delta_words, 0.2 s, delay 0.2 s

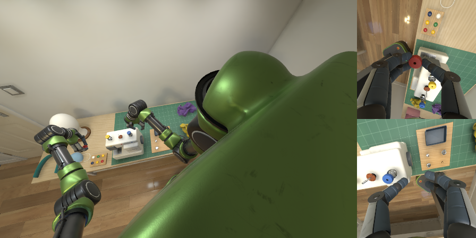R -286 751 391, 3 100 0, 99 -3 12, 34, tips 0 -26 145, 12 25 146, -12 25 146. L -600 742 251, 7 98 -18, -30 19 93, 18, tips 0 18 145, 12 -18 146, -12 -17 146. Base. Camera 1832, 0 85 53, 100 0 0

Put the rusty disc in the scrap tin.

R left 126 up 8 near 27 tipaway 0 close 1t500501500i500500500m500499500 L right 0 tipaway 0 close 16t500486494i500512496m500509497 B500500500
